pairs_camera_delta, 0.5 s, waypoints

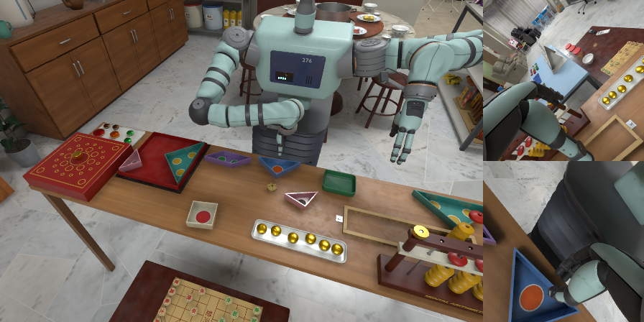R 144 -34 984, -7 91 42, 19 -40 90, 18, tips 12 24 104, 18 54 106, 4 54 105. L 375 -37 643, 1 71 70, 31 -67 68, 81, tips 13 10 103, 18 -89 104, 3 -90 105. Base. Camera 727, -1 -72 -70

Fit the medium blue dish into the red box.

R: position x=+0 y=+27 z=+25 rotation rx=-0.4 ry=+0.4 rz=+0.3 grip=-8 thumb thumb_x=+1 thumb_y=+5 thumb_z=+0 index index_x=+0 index_y=-6 index_z=+0 middle middle_x=+0 middle_y=-4 middle_z=+0 | L: position x=+0 y=+0 z=+0 rotation rx=-0.1 ry=+0.0 rz=+0.0 | base forward=+0 left=+0 turn_left=+0.0
